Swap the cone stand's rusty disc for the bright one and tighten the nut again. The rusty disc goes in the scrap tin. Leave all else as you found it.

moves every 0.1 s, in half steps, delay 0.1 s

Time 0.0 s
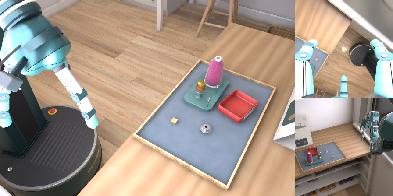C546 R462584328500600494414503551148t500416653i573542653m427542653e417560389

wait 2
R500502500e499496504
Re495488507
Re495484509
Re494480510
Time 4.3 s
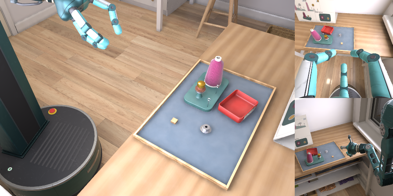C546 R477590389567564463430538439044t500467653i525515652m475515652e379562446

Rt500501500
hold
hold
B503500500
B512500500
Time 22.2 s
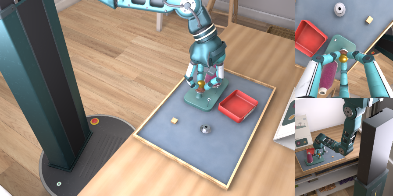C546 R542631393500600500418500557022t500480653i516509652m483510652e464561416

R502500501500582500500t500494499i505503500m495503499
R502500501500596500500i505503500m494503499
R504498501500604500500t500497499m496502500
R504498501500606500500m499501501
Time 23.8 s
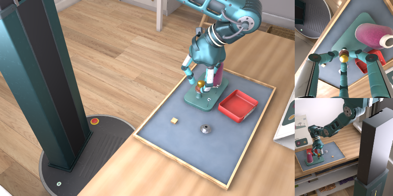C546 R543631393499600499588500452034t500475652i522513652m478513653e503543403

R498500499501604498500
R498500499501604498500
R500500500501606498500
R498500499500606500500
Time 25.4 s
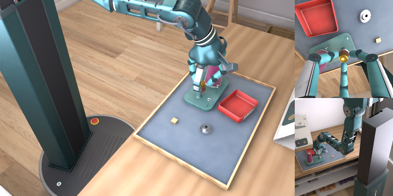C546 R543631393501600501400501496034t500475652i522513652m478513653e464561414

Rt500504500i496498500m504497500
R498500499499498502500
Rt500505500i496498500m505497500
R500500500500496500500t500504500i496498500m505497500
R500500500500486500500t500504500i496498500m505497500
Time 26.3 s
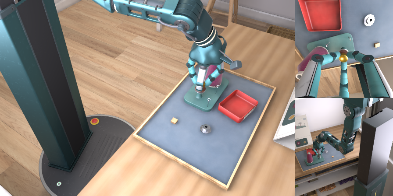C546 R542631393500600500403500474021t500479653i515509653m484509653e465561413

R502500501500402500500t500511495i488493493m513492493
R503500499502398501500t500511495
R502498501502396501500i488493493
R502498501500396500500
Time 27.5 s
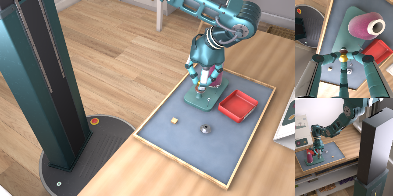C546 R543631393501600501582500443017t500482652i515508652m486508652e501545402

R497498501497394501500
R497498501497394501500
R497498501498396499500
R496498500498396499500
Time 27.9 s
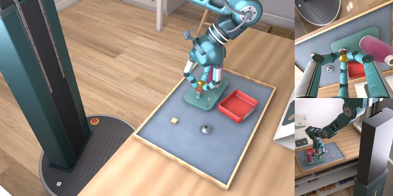C546 R543631393500600501598500518017t500482652i515508652m486508652e502545408

R496498500496394499500i489493494m513494494
R496498500496394499500m513494494
R496498499496394499500m513494494
R496498499498394499500m513494493
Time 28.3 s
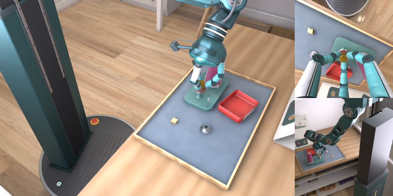C546 R543631393500600501557499582017t500482652i514508652m486508652e491553414

R496498499498394499500m513494493
R497498497499394497500m513494493
R497498497499396497500m513494493
R499498497497396497500m513494493
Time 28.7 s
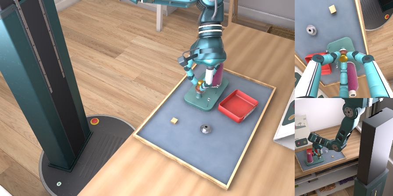C546 R543631393499600501482499598017t500482652i514508652m486508652e476559416

R499498497498398495500m513494493
R499496497500412496500m513495494
R500496496499432497500m513495494
R501496496499462497500i490494495m513495494
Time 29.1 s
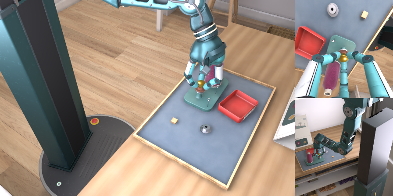C546 R543631393499600501421499561017t500481652i514508652m486508652e465561416

Rm513494493
Rm513495493
R501496496499500497500m513495493
Rt500508497i492495496m510496495
Rt500503499i497498499m503499499
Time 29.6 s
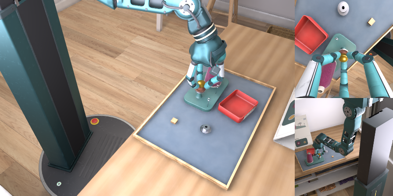C546 R542631393499600500412499547017t500481652i514508652m486508652e464561416

R501496498499502497500t500499500i501500500m499500500
R501498498499512497500t500499500i501501500
R503498499501522498500t500498500i502501500m499501500
R503498499500540500500t500498500i502501500m499501500
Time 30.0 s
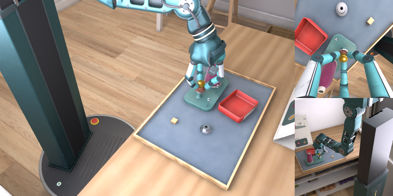C546 R542631393500600500415500552021t500479653i516509652m484509653e464561416

R503500499500558500500t500495500i505503500m494503500
R502500501500580500500t500497500i505503500m494504499
R500500500499596502500
R502500501497604501500t500499500m498501500
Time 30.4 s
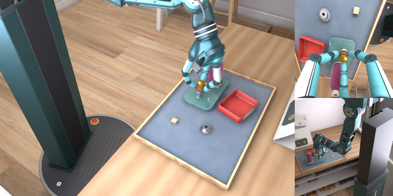C546 R542631393500600501450500587032t500475653i520512652m479512652e468561416

R502500501498606499500
R502498501500606500500
R500498500502606501500
R500500500501606503500
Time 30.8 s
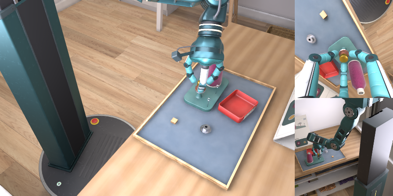C546 R543631393501600500527500596034t500474653i521512652m478513652e481557416

R500500500501604503500
R502500501502604501500
R500500500502606501500
R501498498502606501500
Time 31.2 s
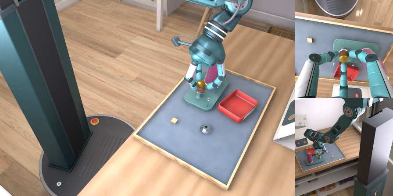C546 R543631393501600500588500548034t500474653i521512652m478513652e496549412

R501498498500604500500
R500498500500604500500
R500500500502604501500
R501500498502604501500
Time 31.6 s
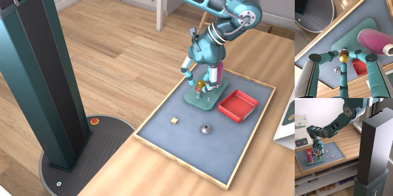C546 R543631393500600499596500471034t500474653i521512652m478513652e503544405

R499500497500606500500
R498500499501606498500
R498500499501604498500
R498500499501604498500
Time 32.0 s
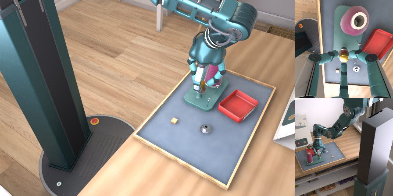C546 R543631393500600500546500411034t500474653i522512652m478513652e496548401

R500502500501604498500
R500502500500606500500
R498500499500606500500
R497500501501604498500
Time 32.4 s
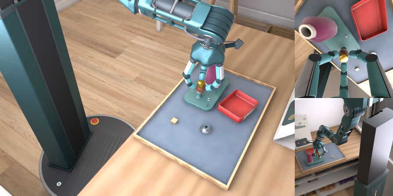C546 R543631393499600500468500405034t500474653i522512652m478513652e482555404

R497500501499604497500
R498500499498604499500
R500500500498602499500
R502502501498588499500
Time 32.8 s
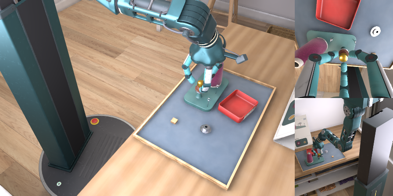C546 R542631393499600501410500456034t500474653i522512652m478513652e469560410

R502500501498566499500
R500500500499536497500
hold
R499502502500502500500
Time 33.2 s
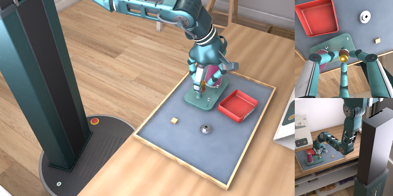C546 R543631393501600501400501495034t500474653i522512652m478513652e464561414

hold
hold
Rt500504500i498499500m502499500
R498500499499498502500t500506500i496498500m504498500
Rt500506500i496498500m504498500
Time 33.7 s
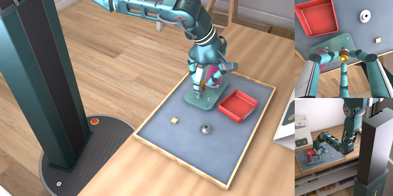C546 R543631393501600500400501496033t500475653i521512652m478513652e464561414

R500500500500496500500t500506500i496497500m504498500
R500500500500486500500t500506500i496497500m504497500
R500500500500474500500t500500499i496497500m504497500
R498500499500454500500i499500500m505497500
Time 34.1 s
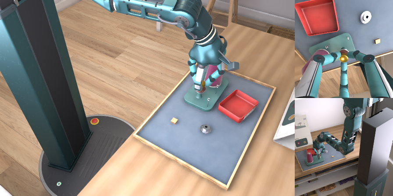C546 R543631393500600500400500490021t500482654i517510653m483510653e464561414

R498500499500434500500t500506498i496498498m503498498
R500500500500414500500t500512497i492495496m507496496
R501500498500402500500t500515494i488492493m511494493
R501500498502396501500t500513494i487492493
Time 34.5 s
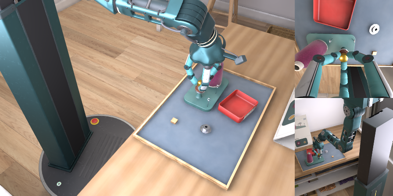C546 R543631393500600500416500446019t500482653i516509653m485509652e469560411

R500498500502396501500i488492493
R500498500500396500500
R501498498499396502500
R500498500499396502500
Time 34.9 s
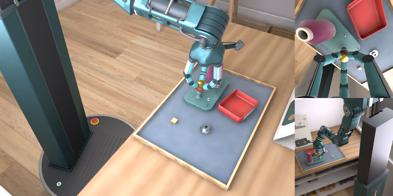C546 R543631393501600500479500402018t500483653i515509652m485509652e481555404

R500498500499396502500
R500498500500396500500
R500498500500396500500
R500498500499398502500
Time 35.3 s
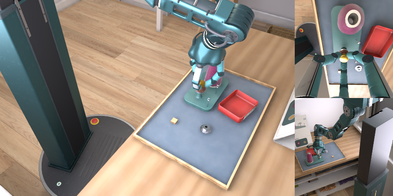C546 R543631393500600500555500416018t500483653i515509652m485509652e495548401

R500498500499398502500
R500498500500396500500
R499498502500396500500
R499498502500396500500i488492493
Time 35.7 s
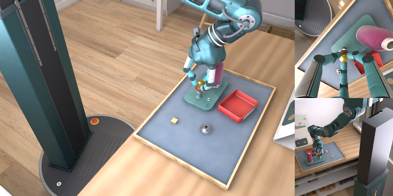C546 R543631393500600500598500479018t500483653i515509652m485509652e503544405

R500498500498396499500i488492493
R499498502498396499500i488492493m511493494
R499498502498396499500i488491493
R499498502500396500500i488492493
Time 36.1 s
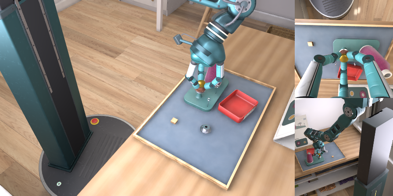C546 R543631393500600500584500555018t500483653i515509652m485509652e497549412

R499498502500396500500i489492494
R498498499499396497500i489492494
R497498501499396497500i489491494
R497498501501396498500i488491493m511493494
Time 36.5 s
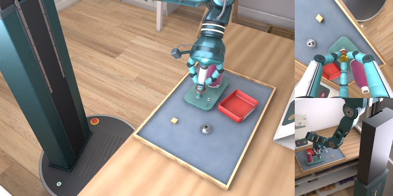C546 R543631393500600500520500598018t500483653i515509652m485509652e483556416

R498498499501396498500i489491493m511493494
R498498499501396498500t500512495i489492494
R497498501501400498500i489491494
R498498499501414498500i489491494
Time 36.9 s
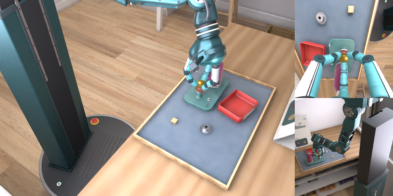C546 R543631393499600500445500583018t500483653i515509652m485509652e469560416

R500498500501434496500i489491494m510493495
R500498500501464496500i489491493m510493494
R500498500501488498500i489491493m510493494
Ri489491493m510493494
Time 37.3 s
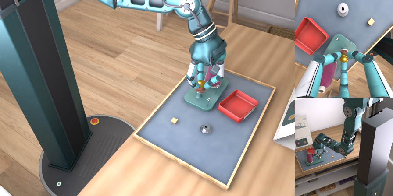C546 R543631393500600499412500548018t500483653i515508652m485509652e464561416

Ri489491494m510493495
Ri489491494m510493495
Ri489491494m510493495
R500496500i489491493m510492494
Ri489491493m510492494
Ri489491493m510492494
Ri489491493m510492494
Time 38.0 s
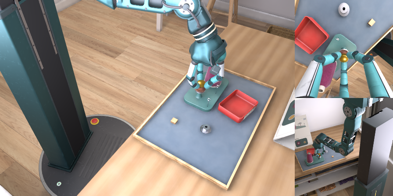C546 R543631393500600500412500547018t500483653i515509652m485509652e463561416

Ri489491493m510492494
R500496500i489491493m510492494
Rt500506498i495495497m505496498
Rt500501500i499500500m501500500
R500496500500506500500t500499500i501500500m499500500
R500498500500516500500t500499499i501501499m499501499
R500498500500532500500t500498499i501501499m498501499
R500500500502550501500t500497500i502501500m498501500
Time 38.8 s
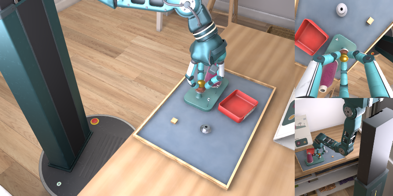C546 R543630393500600500416501554022t500481653i517510653m483510652e464561416

R499500502502570501500t500493500i506503500m494503500
R499502502500588500500i505503500m496503500
R502500501500600500500t500497499i503502500m498501500
R502500501499606502500
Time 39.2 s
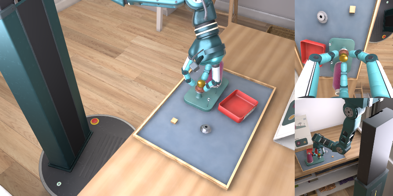C546 R543630393501600500459500591034t500474653i522513652m478513652e469560416

R502500501499606502500
R500500500500606500500
R500500500502604501500
R500500500501604503500
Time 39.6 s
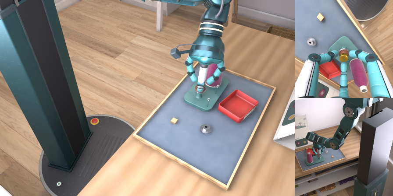C546 R543630393501600500537500593034t500474652i522513652m479512652e483556416

R500500500501604503500
R500498500502606501500
R500498500502606501500
R500500500502604501500
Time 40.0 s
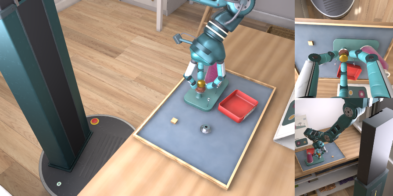C546 R543630393500600499592500539034t500474652i522513652m479512652e497549411

R501500498502604501500
R501500498500606500500
R501498498500606500500
R498500499502604501500
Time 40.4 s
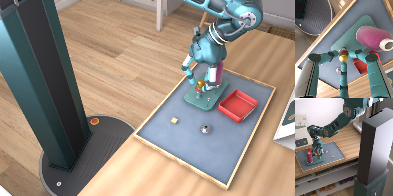C546 R543630393500600499592500461034t500474652i522513652m479512652e503544404

R498500499501604498500
R498500499501606498500
R498500499501604498500
R500500500500604500500
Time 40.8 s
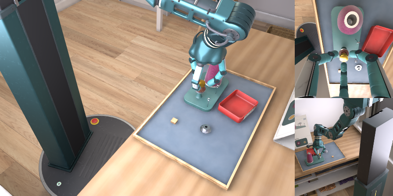C546 R543630393500600500537500407034t500474652i522513652m479512652e494549401

R500502500500604500500
R500502500501606498500
R498500499501606498500
R497500501498604499500
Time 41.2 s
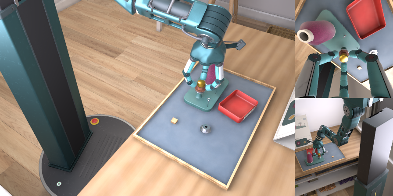C546 R543630393499600501459500409034t500474652i522513652m479512652e481556404

R497500501498604499500
R498500499498604499500
R500500500498596499500
R502502501499578497500
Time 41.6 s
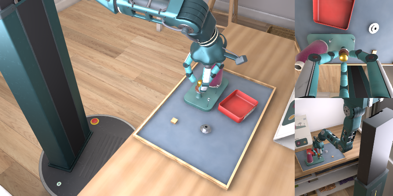C546 R543630393499600501407500464034t500474652i522513652m479512652e468560411

R502502501499552497500
R500500500498524499500
hold
hold
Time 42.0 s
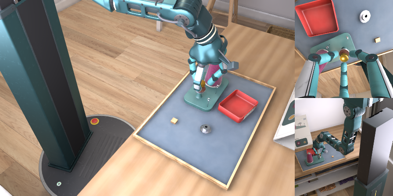C546 R543630393501600500400501496034t500474652i522513652m479512652e464561414

hold
hold
hold
R498502499
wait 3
